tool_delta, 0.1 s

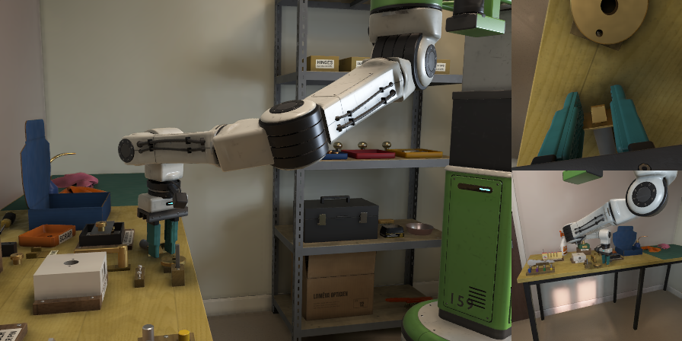R -201 302 970, -6 100 7, -73 0 -68, 29. Base. Camera 318, 0 13 99, 100 -1 0

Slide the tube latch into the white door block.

R500500499500500500473 B500500500
